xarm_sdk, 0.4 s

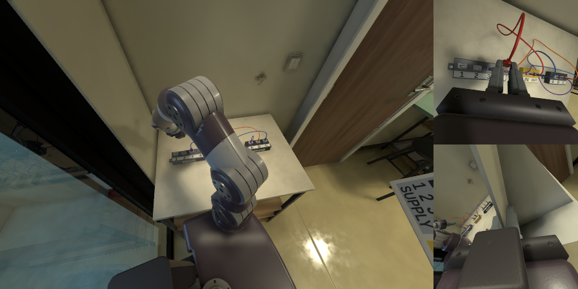R 466 -265 333, 43 88 -22, 72 -48 -49, 7. L 1 597 199, 35 43 -83, 94 -18 30, 14. Base. Head 70 52. Camera -34 71 745, 21 58 -79, 94 -34 0
right.set_servo_cartesian([466.4, -265.2, 333.1, -114.1, -57.3, -5.6])
right.set_gripper_position(65)
left.set_servo_cartesian([0.9, 597.2, 199.3, 160.2, -27.8, 88.8])
left.set_gripper_position(129)
base.move(0.0, 0.0, 0.0)
head.move(69.9, 52.0)

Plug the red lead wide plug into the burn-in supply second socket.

right.set_servo_cartesian([466.1, -265.1, 333.9, -112.7, -57.8, -6.8])
right.set_gripper_position(0)
left.set_servo_cartesian([-29.0, 591.2, 142.6, 165.0, -39.7, 89.1])
left.set_gripper_position(0)
base.move(0.0, -0.1, 0.0)
